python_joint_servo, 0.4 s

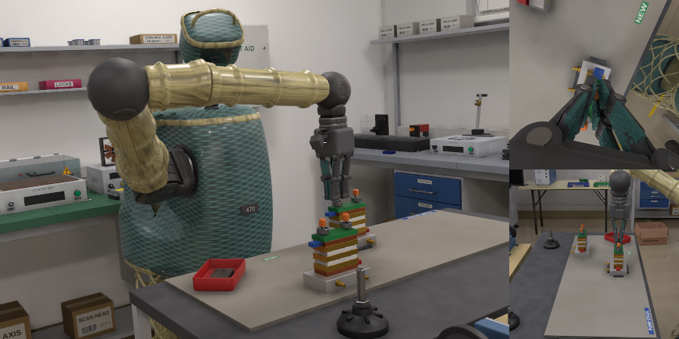R joints 122 34 80 121 -63 -83 -2, 541 -5 147, 0 1 -100, -100 8 0, 6. Torso joints 408. Camera 1482 -972 410, -78 61 -15, 62 78 -6
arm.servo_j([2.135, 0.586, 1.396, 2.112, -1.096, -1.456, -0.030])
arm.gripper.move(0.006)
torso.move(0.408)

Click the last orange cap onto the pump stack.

arm.servo_j([2.122, 0.584, 1.384, 2.119, -1.107, -1.446, -0.028])
arm.gripper.move(0.000)
torso.move(0.406)
